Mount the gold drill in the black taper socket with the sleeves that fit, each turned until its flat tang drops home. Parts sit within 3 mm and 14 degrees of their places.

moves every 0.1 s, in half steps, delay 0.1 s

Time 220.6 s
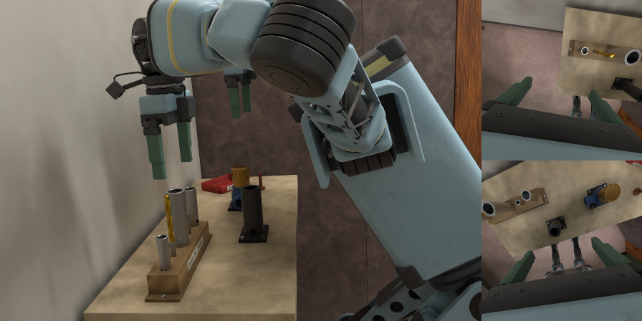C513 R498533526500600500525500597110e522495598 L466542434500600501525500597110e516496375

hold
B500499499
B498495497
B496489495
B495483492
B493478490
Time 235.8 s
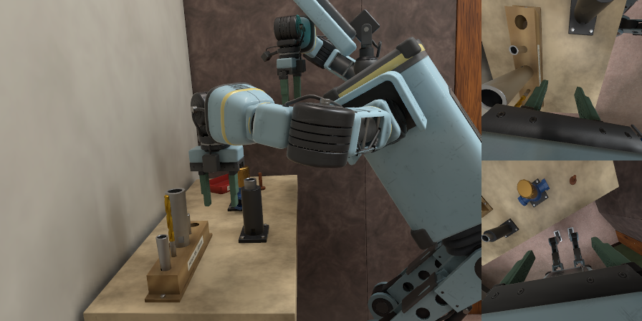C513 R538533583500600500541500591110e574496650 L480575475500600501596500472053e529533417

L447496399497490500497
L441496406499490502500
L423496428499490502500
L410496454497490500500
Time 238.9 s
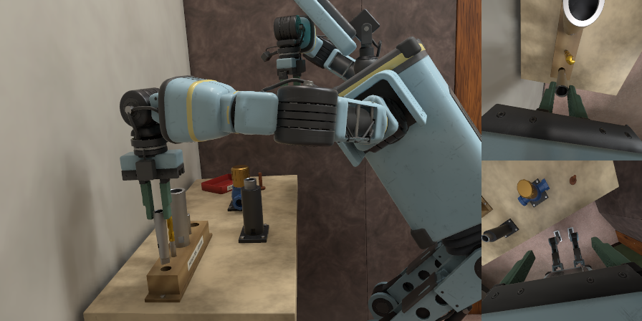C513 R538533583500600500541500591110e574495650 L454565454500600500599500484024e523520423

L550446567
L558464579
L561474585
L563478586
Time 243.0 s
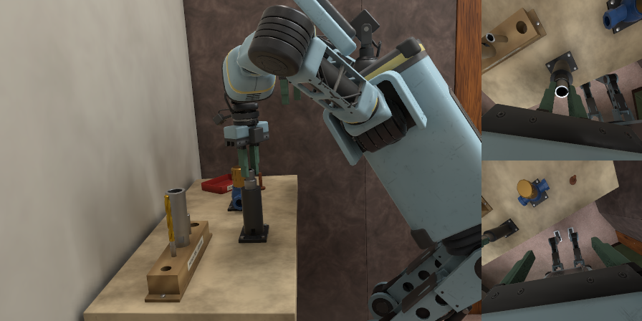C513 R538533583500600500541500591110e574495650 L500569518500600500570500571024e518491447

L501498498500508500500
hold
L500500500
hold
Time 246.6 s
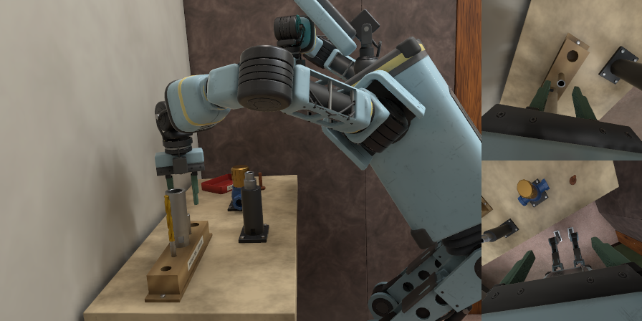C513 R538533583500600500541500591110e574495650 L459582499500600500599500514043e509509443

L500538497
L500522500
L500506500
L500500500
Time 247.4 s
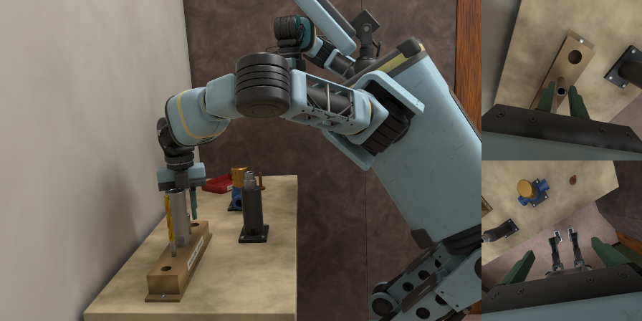C513 R538533583500600500541500591110e574495650 L459588498500600500599500514018e508510444

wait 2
L500496500
L500476500
L500450500
L500424500
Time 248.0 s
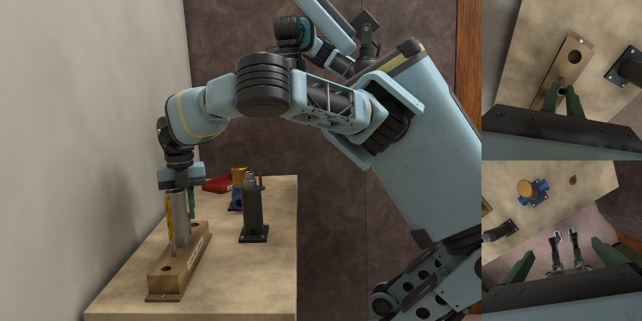C513 R538533583500600500541500591110e574495650 L459585498500600500599500514018e509509443

L506408500
L525408498
L548420494
L569434496
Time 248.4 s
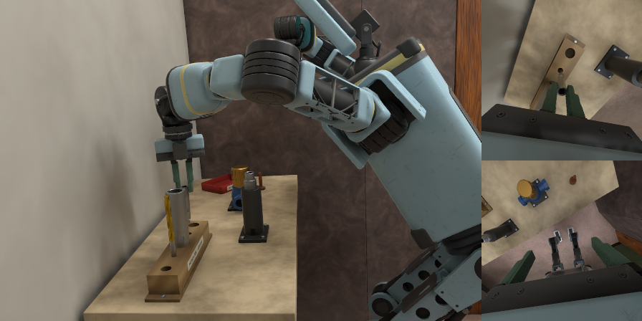C513 R538533583500600500541500591110e574495650 L463567498500600500599500514018e515503439

L580446506
L581452525
L577454543e512478505
L573454553
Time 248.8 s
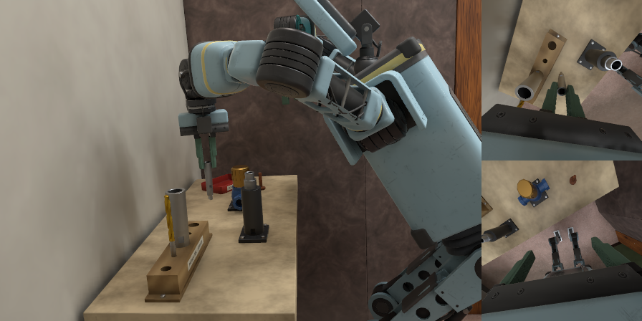C513 R538533583500600500541500591110e574495650 L479555501500600500599500514018e520500436

L571454556
L568454556
L565460553
L548480539
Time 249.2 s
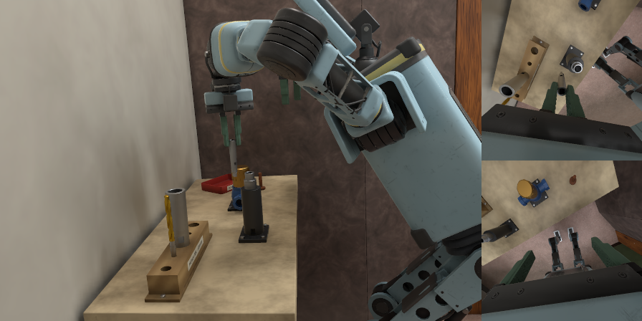C513 R538533583500600500541500591110e574495650 L494545513500600500599500514018e522491442

L530500523
L512506510
L503504503
hold
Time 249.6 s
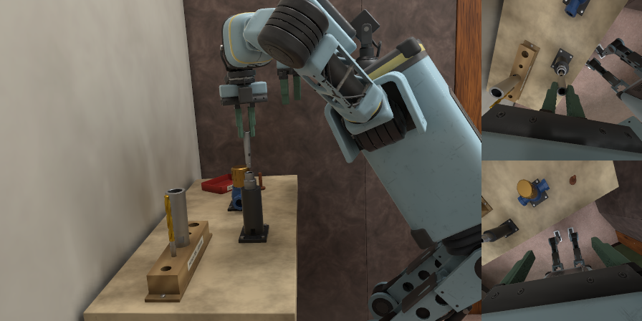C513 R538533583500600500541500591110e574495650 L500544518500600500599500514018e523489444

L500500500
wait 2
L500514500
L501528498500502500500
L501540498500512500500
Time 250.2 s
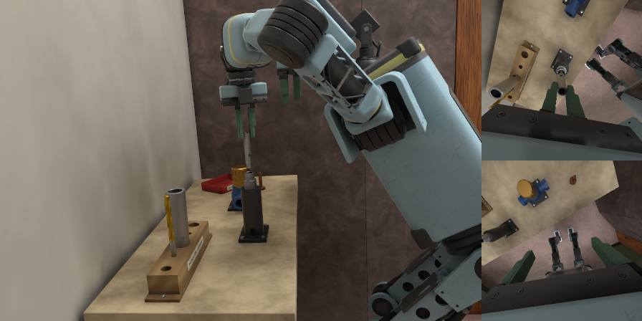C513 R538533583500600500541500591110e574495650 L500546518500600500599500514018e522490444

L500546500500522500500
L500552500500530500500
L500552500500534500500
L500544500500530500500
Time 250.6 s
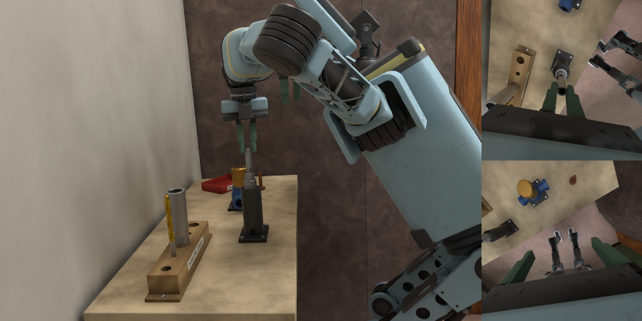C513 R538533583500600500541500591110e574495650 L500557517500600500600500496018e518494443

L500536500500522500500
L500526500500516500500
L500520500500514500500
L500510500501524498500
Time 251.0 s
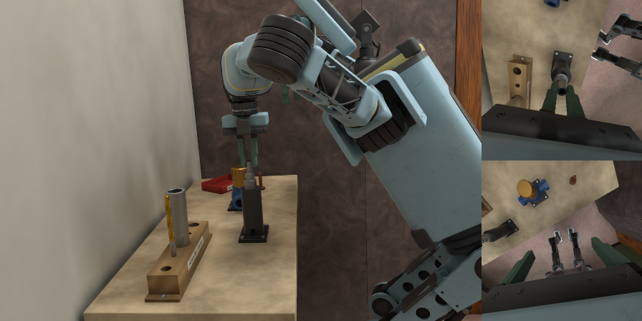C513 R538533583500600500541500591110e574495650 L500564517500600500598500481018e516496444

L500506500501540498500
L500504500500546500500
L500504500500548500500
L500502500500548500500
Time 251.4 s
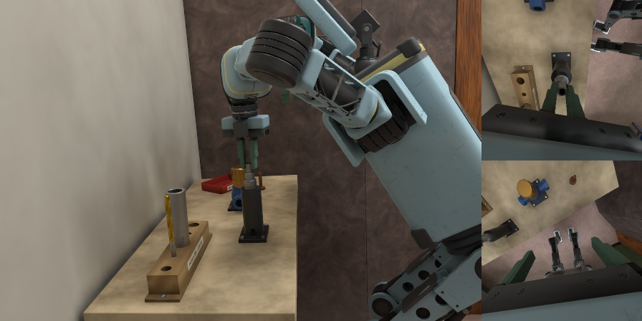C513 R538533583500600500541500591110e574495650 L500565518500600500589500454017e515498443

L500500500500548500500
L500498500500548500500
L500500500500488500500
hold
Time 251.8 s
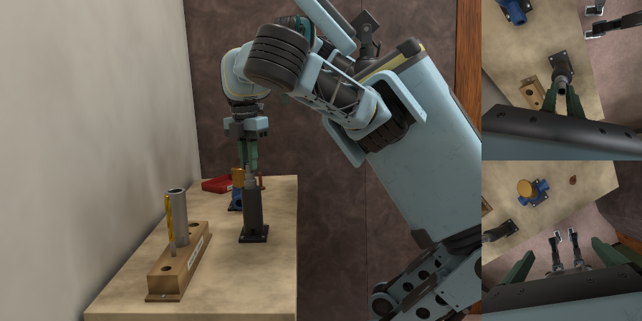C513 R538533583500600500541500591110e574495650 L500565517500600500570500429018e515499443

hold
hold
hold
L500502500500498500500
L500506500500496500500
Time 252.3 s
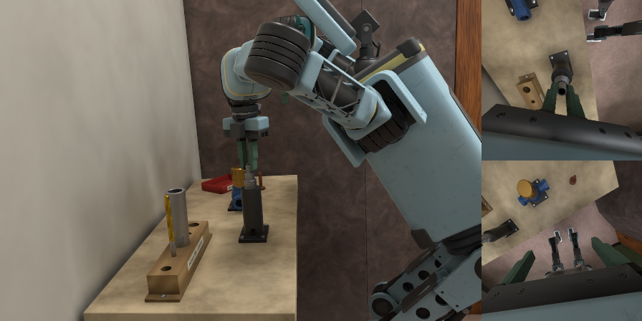C513 R538533583500600500541500591110e574495650 L500565518500600500580500440018e515498443

L500508500500496500500
L500508500500496500500
hold
L500504500500498500525
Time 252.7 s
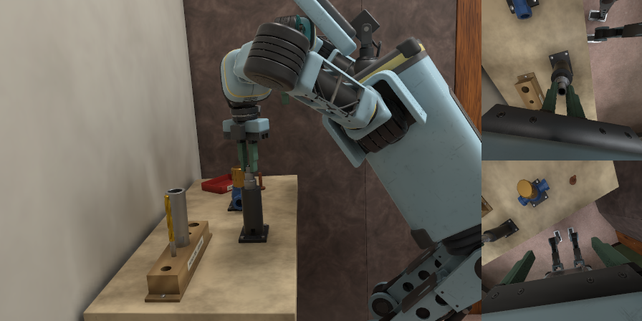C513 R538533583500600500541500591110e574495650 L500566518500600500581500442018e515499443

hold
hold
hold
L498498496
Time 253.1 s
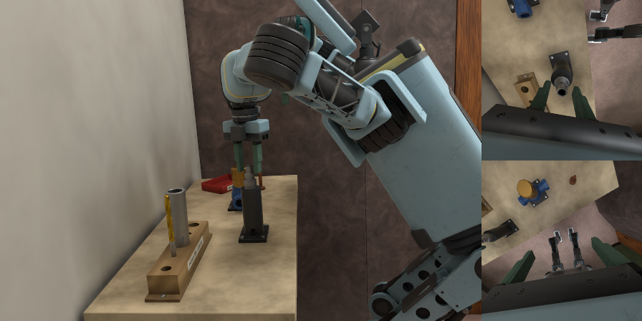C513 R538533583500600500541500591110e574495650 L500567518500600500582500442043e515499443

L487496475
L472492452
L457488428
L447486412500500500497
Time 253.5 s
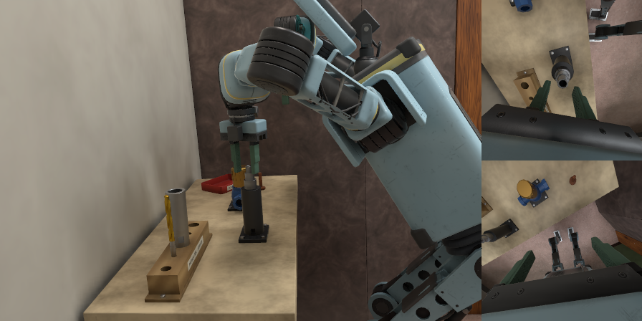C513 R538533583500600500541500591110e574495650 L496566510500600500582500442043e518504435

L445486408
L444486406
L442484405
L442484405
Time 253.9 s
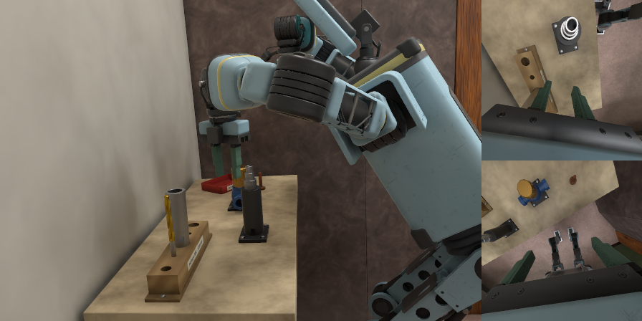C513 R538533583500600500541500591110e574495650 L484562490500600501582500442040e524516424

L441484406e515540476
L436484412497500500497e505528488
L420484433e488492511
L408484460
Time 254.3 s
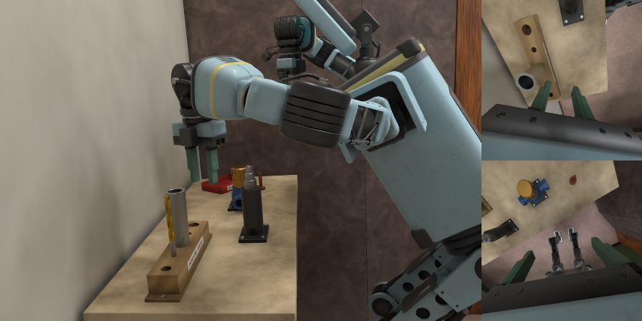C513 R538533583500600500541500591110e574495650 L471559471501600501582500442037e525521421

L417486486
L438490502
L466494505
L487496502
